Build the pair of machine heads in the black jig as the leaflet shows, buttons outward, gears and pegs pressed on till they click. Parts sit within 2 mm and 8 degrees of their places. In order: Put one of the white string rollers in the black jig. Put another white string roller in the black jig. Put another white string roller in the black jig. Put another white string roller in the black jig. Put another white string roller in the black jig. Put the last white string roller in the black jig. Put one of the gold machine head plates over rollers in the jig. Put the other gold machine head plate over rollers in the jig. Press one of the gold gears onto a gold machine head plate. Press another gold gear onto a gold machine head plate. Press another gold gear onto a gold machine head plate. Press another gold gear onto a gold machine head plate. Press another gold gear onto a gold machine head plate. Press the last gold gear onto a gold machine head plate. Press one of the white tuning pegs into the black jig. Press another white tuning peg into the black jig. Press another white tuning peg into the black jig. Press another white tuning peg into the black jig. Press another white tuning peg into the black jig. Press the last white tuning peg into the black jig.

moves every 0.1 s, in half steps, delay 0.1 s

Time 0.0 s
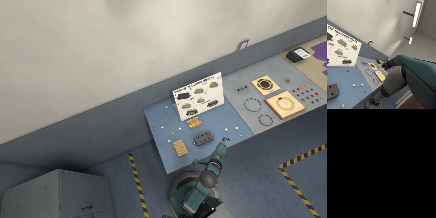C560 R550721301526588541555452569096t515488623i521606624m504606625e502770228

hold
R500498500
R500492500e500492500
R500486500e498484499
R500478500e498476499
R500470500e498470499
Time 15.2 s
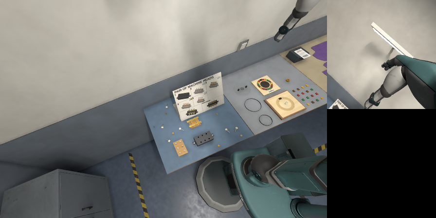C560 R547550327473588540459452578096t515488623i521606624m504606625e594599254

hold
R497500501
hold
hold
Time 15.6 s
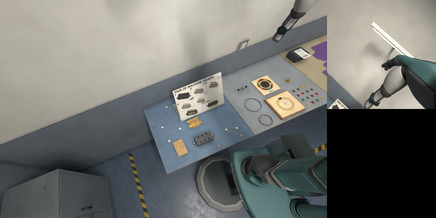C560 R546550327473588540459452578096t515488623i521606624m504606625e594599254

hold
hold
hold
hold
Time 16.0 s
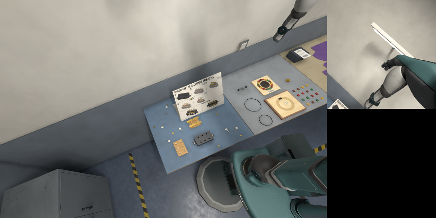C560 R545550327473588540459452578096t515488623i521606624m504606625e594599254

hold
Ri499500500m500491500
Ri497500500m500470494
Ri495500500m501447474
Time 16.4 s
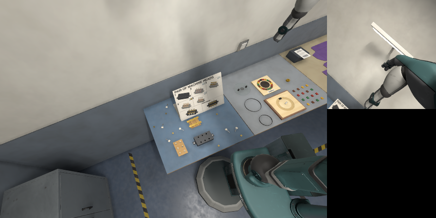C560 R545550327473588540459452578096t515488623i520606624m504594625e594599254

Ri495500500m502449453
Rm501470457
hold
Rm501499492
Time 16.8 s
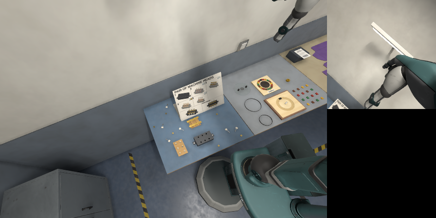C560 R545550327473588540459452578072t515488623i515605624m506544579e594599254

hold
hold
hold
R488514518t500505502i500490502
R473530537498498499500t500512501i500483498
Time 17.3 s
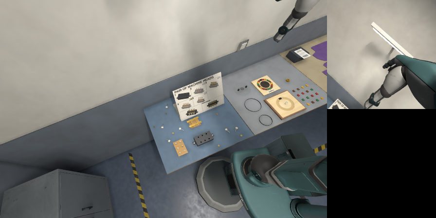C560 R545550328473588540459452577072t515488623i515605624m506544575e594599254

R460548557497498498500t500512501i500484497
R449562574497498498500t500512500i500487488
R440572583495498497500i501488484
R437576588495498497500t500503497i501490487
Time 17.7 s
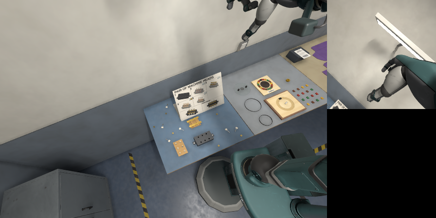C560 R536562341474589537457455578046t515503625i515583617m506544575e594599254

R435578591497498498500t500506493i501490494
R435578591497498498500t501511485i501490499
R437582588495498497500t500511484i501493500
R439588582497498498500t500509488i500495500
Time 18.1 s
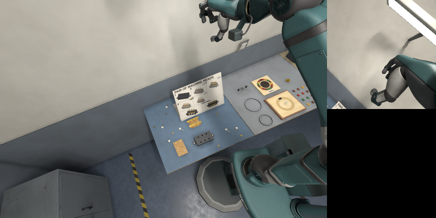C560 R522579361476591533454459579029t516513615i517569608m506544575e589598262

R442596574498498496500t500509495i500497500
R445604565498496496500t501512498
R451610556497498498500t501503499i501496499m500500499
R454614551497498498500t501500500i500499500
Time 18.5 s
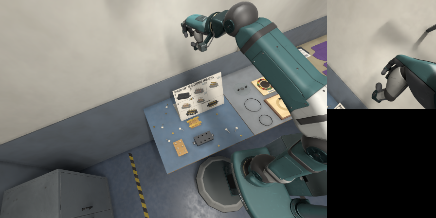C560 R509601376478593529451463579015t516525606i517566608m506544575e583597271

R455618547497498498500t501501500
R455620542497496498500
R456622538497496498500t500504500m500500501
R459622533497496498500t500504499i501496498m500500499
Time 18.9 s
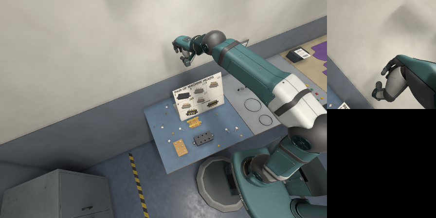C560 R499628386480594526449467579013t518526606i517565608m507544574e578598278

R466624526497498498500t500508497i501491496m500500497
R472628517497498498500t500501500i500499500m499500500
R476630508497496498500i499504502m500500502
R480632501498496496500m500500502
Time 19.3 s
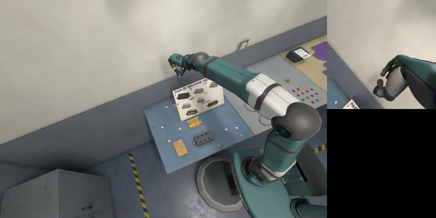C560 R492656391481596523447471579006t518531605i518561606m506544573e572600287

R483632496
R484634492498496499500
R488632485498496499500
R494632479498496499500
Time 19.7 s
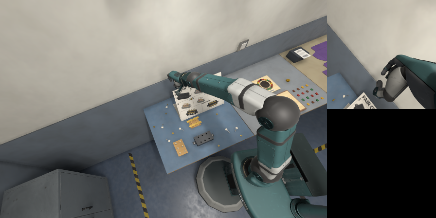C560 R488685390482596521444473578010t517529606i517565608m506544574e566604294

R500630471498496499500
R504628464498496499500
R509626458500496500500
R512626453500496500500
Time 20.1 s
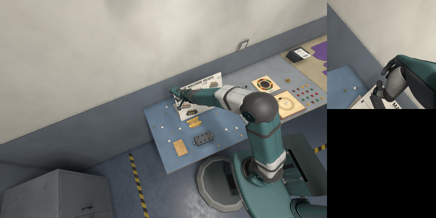C560 R489714383483597520441474577010t517529606i517565608m506544574e558609303

R518622447500496500500
R522618441502496501500
R529612431502494501500
R534606424502494501500
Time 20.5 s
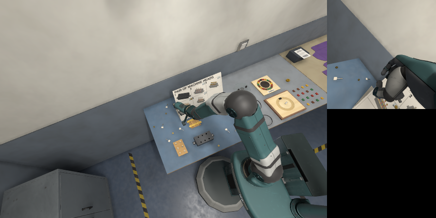C560 R493741371482596520439473574010t517529606i517565608m506544574e550618311

R538600420503494502500
R545594414505494503500
R551584409508494506500
R554572404507494507500
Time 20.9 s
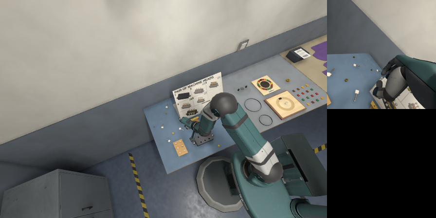C560 R503762353479595522436469571010t517529606i517565608m506544574e540631319

R555558407507494507500
R548542417507494507500
R536528438508494506500
R526516457505496503500
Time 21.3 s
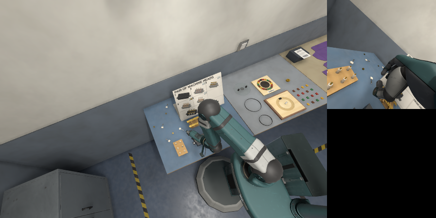C560 R514773334473593527435462566010t517529606i517565608m506544574e530650325

R517510475503498502500
R509506487
R502502494
hold
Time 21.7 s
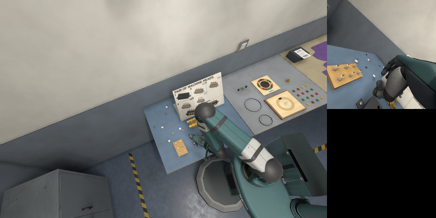C560 R517775329471591528434460564010t517529606i517565608m506544574e526659326

R500500500500500500500
hold
R498502499498500499500
R486510493493496493500
R469516485487490487500
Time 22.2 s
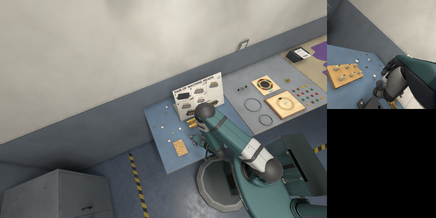C560 R516776328473593526433463564010t517529606i517565608m506544574e526657325

R461520479485486483500
R458524477483486479500
R454526475481486478500
R455526470481486478500
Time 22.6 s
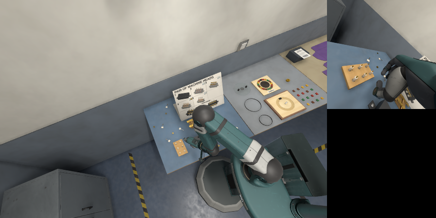C560 R509781324483598514423478560010t517529606i517565608m506544574e523652319

R458526470484486477500
R463526473485486478500
R474526481490492486500
R488522490494496494500
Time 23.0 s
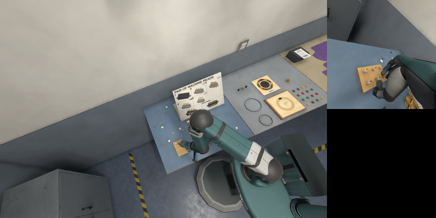C560 R501788318498600501416498554010t517529606i517565608m506544574e520648311

R494516494
R499512497
hold
hold
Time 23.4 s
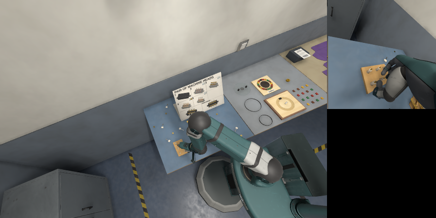C560 R500791317500600500415500553010t517529606i517565608m506544574e518651310

hold
R504516498
R507532497
R506532499
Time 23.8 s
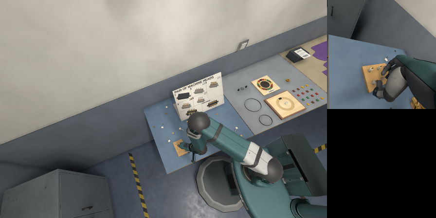C560 R501794316500600500415500553010t517529606i517565608m506544574e517654311

R503526499
R500520500
R500514500
hold
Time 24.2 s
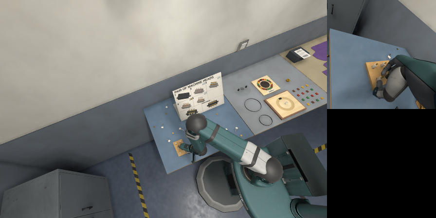C560 R501799316500600500415500553010t517529606i517565608m506544574e515659312

R500502500
Rt500505500i501495500
hold
Ri500495500
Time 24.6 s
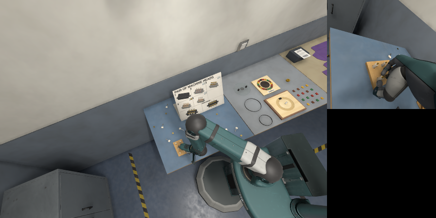C560 R501799316500600500415500553006t517532606i518562608m506544574e515660312

Ri500495500
Rt500501500i500495500
Rt500501500i501495500
Ri500499499
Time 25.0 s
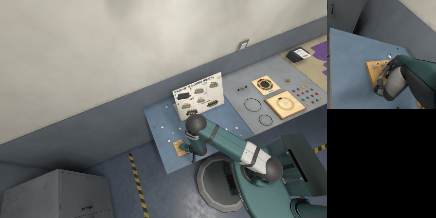C560 R501799316500600500415500553002t517534606i518557608m506544574e515660312

Rt500500499i500498498
Rt501503498i501497498m500500497
Rt501504497i501495497
Ri501496498m500500497
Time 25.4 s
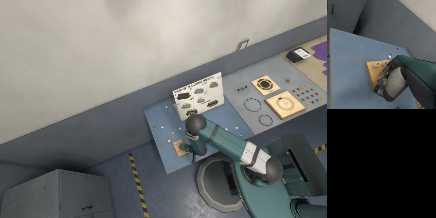C560 R501799316500600500415500553001t518534606i519556607m506544572e515660312

Rt500505498i500495498m500500497
Ri501495498m500500497
Rm500500497
Rm500500497
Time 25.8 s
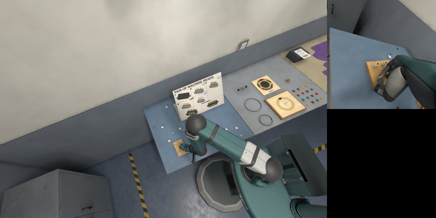C560 R501799316500600500415500553000t518535605i519556608m507544568e515660312

hold
R500498500m500500497
R500486500
R500470500i501494497m500500497
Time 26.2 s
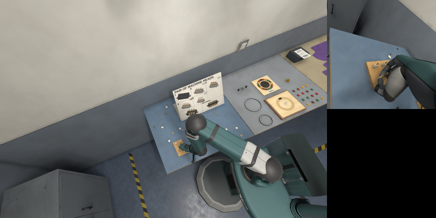C560 R501799316500600500415500553000t518535605i519556608m507544565e515660312

R502452501500500500500
R507442507500502500500
R526452529500512500500
R547470555500522500500
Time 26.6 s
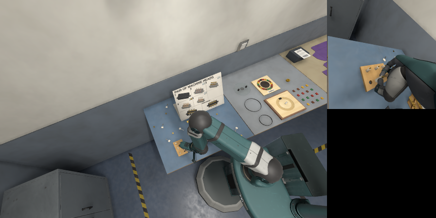C560 R502788318500600500416500554000t518535605i519555608m507544563e519650311

R563486568500528500500
R572496572500530500500
R579500569501530498500
R585500563501532498500
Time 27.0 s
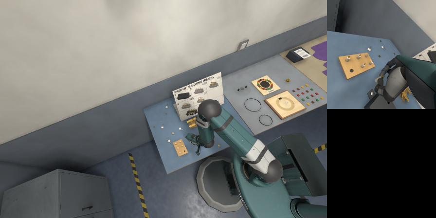C560 R516785332499600500430500571000t518535605i519555608m507544563e529646321

R590500560500532500500
R593500555501532498500
R592502546501530498500
R584502536501528498500
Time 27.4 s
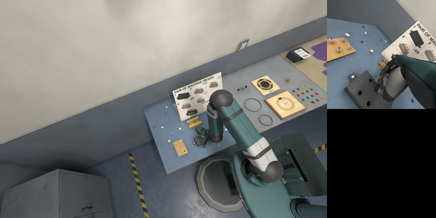C560 R535785344500600500448500586000t518535605i519555608m507544563e543646333

R563510525501520498500
R538518515501512498500
R519516508
R508512503
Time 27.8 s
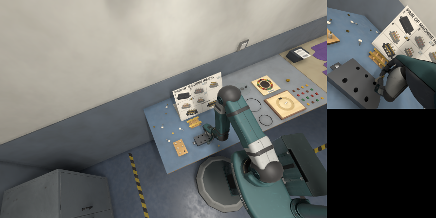C560 R546788348500600500460500592000t518535605i519555608m507544563e553649340

hold
hold
hold
R500504500
R503508499
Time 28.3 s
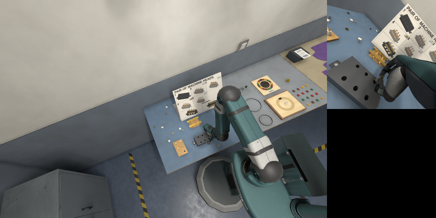C560 R546789349500600500460500592000t518535605i519555608m507544563e554651341

R503508499t501505498m500501499
R500506500
R500506500
R500508500
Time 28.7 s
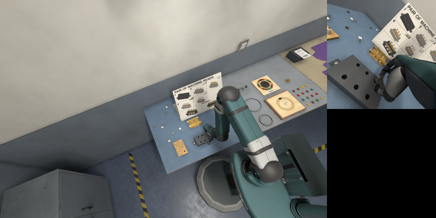C560 R547791349500600500460500592000t518535605i519555608m507545562e554652342

R500506500
R500504500
hold
hold
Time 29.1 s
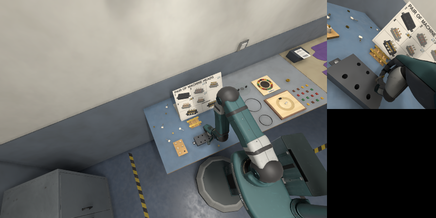C560 R547792349500600500460500592000t518535605i519555608m507545562e553653342

hold
R501506498
R499512497
R499514497
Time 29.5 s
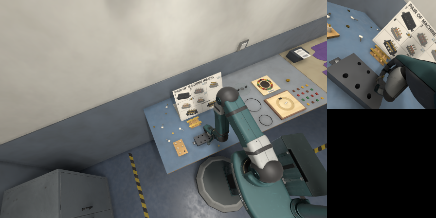C560 R547793348500600500460500592000t518535606i519555608m507545562e553655343

R500514500t501504499i500496498
Rt500501499i500499499
R501502498t500499500i500501500
Rt500496501i500503500
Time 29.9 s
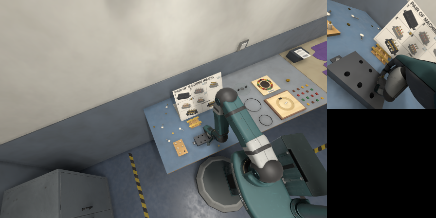C560 R547795348500600500460500592001t518535606i519556608m507545562e553657343

Rt500494502i500505500
Rt499493501i499509500m500499505
Rt500497500i499509500m500498507
Ri499504500m500498508
